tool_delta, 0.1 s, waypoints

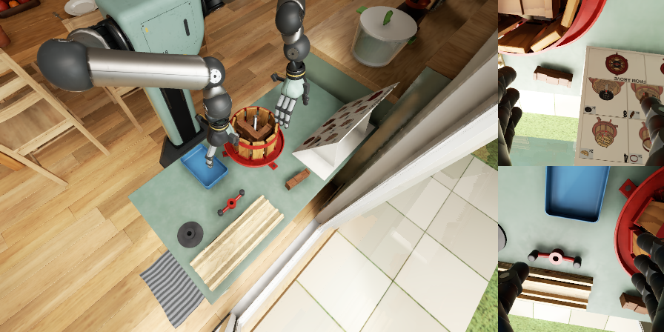R -86 699 409, -5 100 -4, 53 6 85, 108, tips 0 -63 145, 23 62 146, 0 62 146, -23 62 147. L 180 662 563, 14 97 -19, 70 4 71, 126, tips 0 73 145, 23 -71 146, 0 -71 147, -23 -71 146. Base. Camera 912, 2 89 45, 100 -2 0

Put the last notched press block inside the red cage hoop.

R507452519498499538501t500500500i500500500m500500500r500500500 L470446504500499500499t500500500i500500500m500500500r500500500 B500500500
